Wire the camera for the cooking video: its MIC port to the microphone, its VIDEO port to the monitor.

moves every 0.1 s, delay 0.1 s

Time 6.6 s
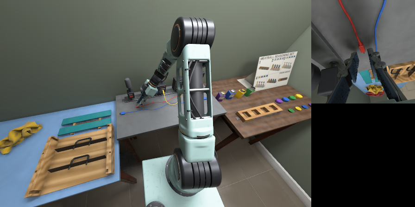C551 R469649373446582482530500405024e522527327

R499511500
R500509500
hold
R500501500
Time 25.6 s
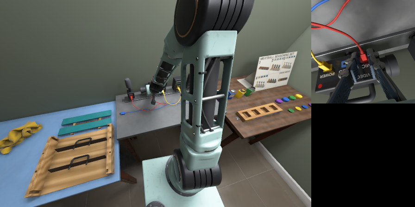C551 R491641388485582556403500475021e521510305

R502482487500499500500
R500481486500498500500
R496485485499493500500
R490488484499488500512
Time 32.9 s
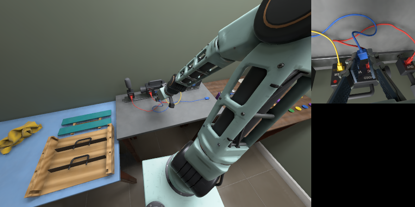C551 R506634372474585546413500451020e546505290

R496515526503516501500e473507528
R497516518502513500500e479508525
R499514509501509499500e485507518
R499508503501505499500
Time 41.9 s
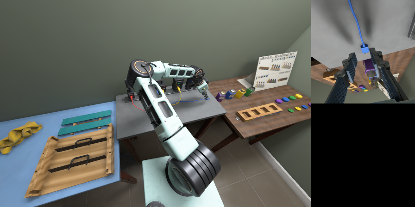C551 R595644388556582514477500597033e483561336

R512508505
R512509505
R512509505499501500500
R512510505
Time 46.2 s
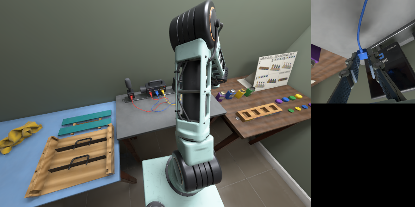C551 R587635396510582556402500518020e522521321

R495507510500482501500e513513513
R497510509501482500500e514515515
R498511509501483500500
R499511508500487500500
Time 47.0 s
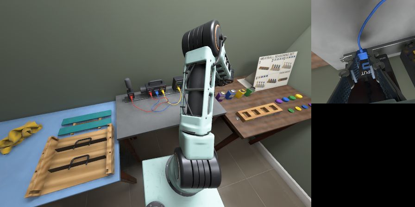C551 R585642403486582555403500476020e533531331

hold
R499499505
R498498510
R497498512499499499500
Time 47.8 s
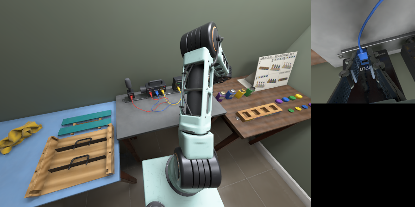C551 R583641408486583555403500475020e532532332

R500499504
R499500505
R499500505
R498500507
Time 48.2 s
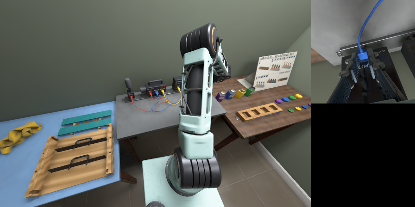C551 R583641411486582555403500475020e532533333

R497499509
R497500511
R496500513
R496500512
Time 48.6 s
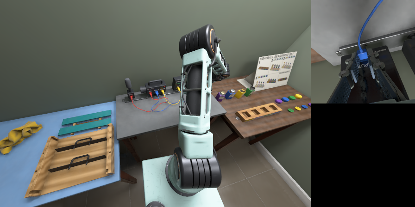C551 R583640412486583554403500475020e532534334

hold
hold
R498500505
R499500501
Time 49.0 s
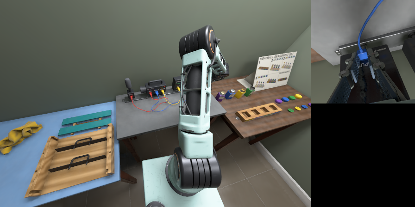C551 R583640413486583554403500475020e532534334

R499499499
R500499497
hold
hold
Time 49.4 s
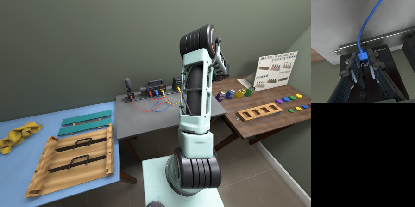C551 R583641412486582555403501475020e532533333

R500499497500500500510
hold
R500499498
hold
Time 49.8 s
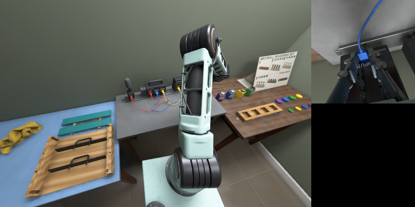C551 R583640412486582555403501475030e532533333

hold
hold
R501494496e497498498
R502487491
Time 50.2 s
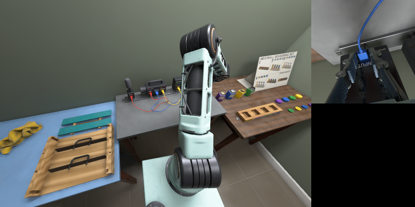C551 R583640412486582555403501475030e532533333

R504478485499500500500
R505473480499500500525
R505471477498500500500
R506471476497500500500
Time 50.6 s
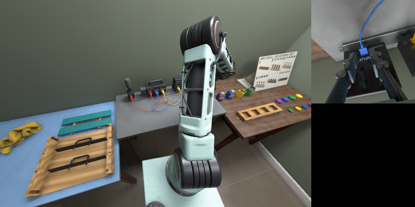C551 R584632406487582555403501475031e531527327

R506472477497500500500e495485484
R506475479496500500500
R504481484
R503487490498500500500
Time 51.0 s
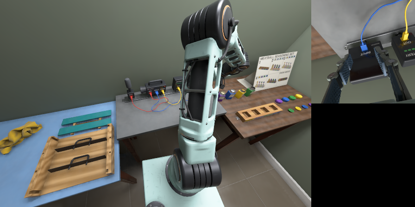C551 R587619396487585551403500476055e529520320

R502494495
R500498499
R500500500
hold
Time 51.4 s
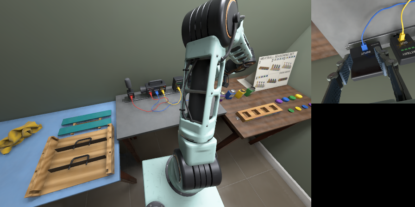C551 R587616393487586550403499476055e528518317

hold
hold
hold
hold
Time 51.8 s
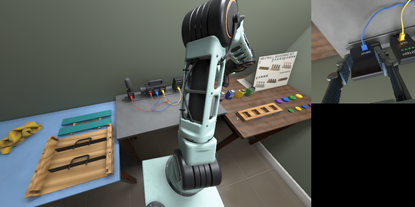C551 R587616393487586550403499476055e529518317

hold
hold
hold
hold
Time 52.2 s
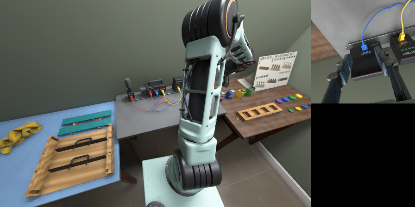C551 R588616393487586550403499476055e529518317

done
